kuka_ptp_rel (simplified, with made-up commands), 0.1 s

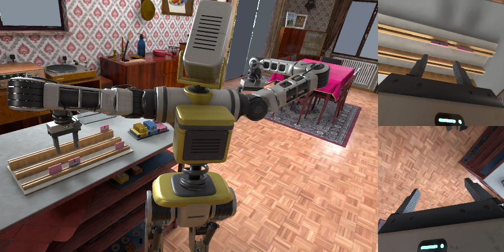R joints -12 115 19 116 -65 85 -149, 350 -356 270, 0 0 -100, 0 100 0, 110. L joints 62 121 -86 124 91 -65 39, 193 492 109, 0 0 -100, -59 80 0, 62. Torso joints 416. Base. Camera -728 207 684, 87 -21 -44, -19 -98 10

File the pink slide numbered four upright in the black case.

R: PTP_REL {A1 -0.17, A2 0.10, A3 0.05, A4 -0.06, A5 0.02, A6 -0.10, A7 -0.02}
L: PTP_REL {A1 -0.11, A2 1.86, A3 -2.47, A4 -1.23, A5 0.37, A6 2.02, A7 -3.61}
